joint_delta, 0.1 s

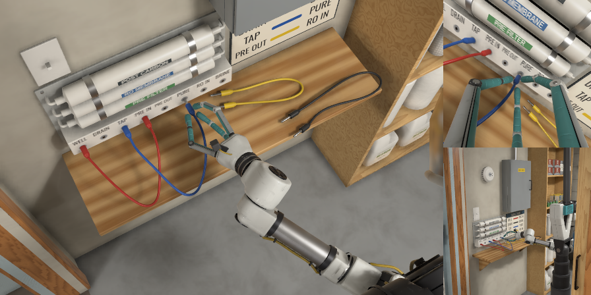R joints 4 12 -28 108 -25 -38 125, 676 -109 878, 95 13 -28, 15 -99 4, 22, tips 0 -17 200, 14 8 199, -16 10 200. Torso joints 354. Base. Camera 60 162 2092, 37 -21 -90, -49 -87 0

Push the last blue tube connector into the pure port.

R459434545459379597532499t500502500i499500500m503498499 B500500500
